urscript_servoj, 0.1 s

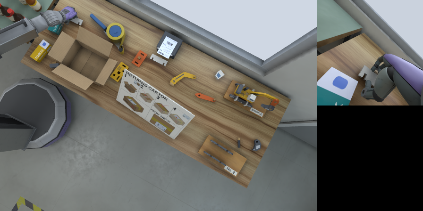R joints 25 73 184 21 -42 -36, 731 -254 13, -3 0 -100, 100 -1 -3, 11, tips 17 25 104, 17 70 105, 6 32 75, -8 28 68, -17 30 60. Torso joints 694. Base. Camera 344 -1035 1416, 10 4 -99, 44 -90 1
servoj([0.4370, 1.2693, 0.184, 0.3674, -0.7315, -0.6306])
rq_move(225)
set_thumb([0.017, 0.025, 0.104])
set_index([0.017, 0.070, 0.105])
set_middle([0.006, 0.032, 0.075])
set_ring([-0.008, 0.028, 0.068])
set_little([-0.017, 0.030, 0.060])
set_torso([0.694])
set_base([0.000, 0.000, 0.0000])

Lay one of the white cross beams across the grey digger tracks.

servoj([0.4364, 1.2931, 0.173, 0.3529, -0.7188, -0.6086])
rq_move(255)
set_thumb([0.016, 0.028, 0.103])
set_index([0.017, 0.066, 0.104])
set_middle([0.006, 0.033, 0.073])
set_ring([-0.008, 0.028, 0.066])
set_little([-0.017, 0.031, 0.059])
